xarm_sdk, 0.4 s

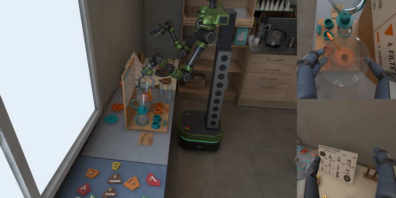R 597 -218 397, 85 40 -34, 42 -91 0, 126, tips 0 -75 146, 12 74 147, -12 74 147. L 528 615 229, 4 48 -88, 100 -8 0, 93, tips 0 53 146, 12 -60 147, -12 -54 147. Base. Camera 258 2173 1075, 13 -84 -52, -99 -15 -1
right.set_servo_cartesian([596.7, -218.5, 397.4, 179.9, -70.0, 25.0])
right.set_gripper_position(850)
right.move_thumb(0.0, -74.9, 145.6)
right.move_index(11.5, 73.7, 146.7)
right.move_middle(-11.5, 73.7, 146.7)
left.set_servo_cartesian([528.4, 614.9, 228.6, 179.8, -28.5, 85.7])
left.set_gripper_position(627)
left.move_thumb(0.0, 53.0, 146.1)
left.move_index(11.5, -60.2, 146.7)
left.move_middle(-11.5, -54.0, 147.3)
base.move(0.0, 0.0, 0.0)

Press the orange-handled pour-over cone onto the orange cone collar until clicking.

right.set_servo_cartesian([596.8, -218.6, 397.3, 180.1, -70.1, 24.8])
right.move_thumb(0.0, -74.8, 145.6)
left.set_servo_cartesian([529.6, 616.8, 210.5, 179.9, -26.7, 85.6])
left.set_gripper_position(527)
left.move_thumb(0.0, 13.6, 141.7)
left.move_index(11.5, -23.8, 146.9)
left.move_middle(-11.5, -25.5, 148.3)
